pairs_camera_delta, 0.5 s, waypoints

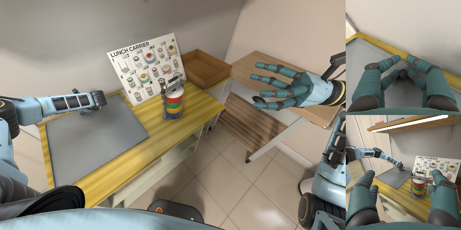R 228 -81 337, -95 -20 25, 32 -72 61, 112, tips 19 -66 131, 19 66 131, -19 66 131, -19 -66 131. L -501 -45 718, -75 12 66, 39 -72 57, 11, tips 19 14 130, 19 -13 131, -19 -15 132, -19 16 131. Base. Camera 567, 0 -62 -78

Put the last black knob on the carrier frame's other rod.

R: position x=+0 y=+0 z=+0 rotation rx=+0.1 ry=+0.0 rz=+0.0 | L: position x=+0 y=-1 z=-1 grip=-11 thumb thumb_x=+0 thumb_y=-5 thumb_z=-2 index index_x=+0 index_y=+9 index_z=-4 middle middle_x=+0 middle_y=+12 middle_z=-5 ring ring_x=+0 ring_y=-11 ring_z=-4 | base forward=+0 left=+0 turn_left=+0.0
